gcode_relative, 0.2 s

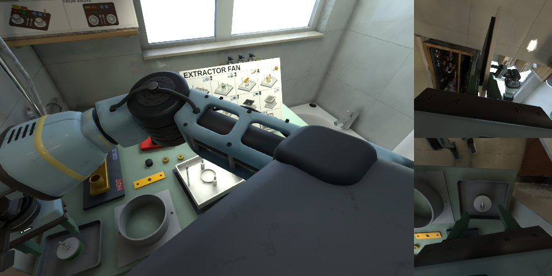R 432 122 88, 0 1 -100, 6 100 0, 64. L 211 388 23, 87 -50 0, 0 1 100, 16. Base. Head -39 43. Camera 93 -52 556, 57 -46 -69, -63 -78 0

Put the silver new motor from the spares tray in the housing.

T1 G91 G1 X-2.7 Y-0.4 Z-27.5
T2 G91 G1 X0.0 Y0.0 Z0.0 A0.0 B0.0 C0.0 S0.0
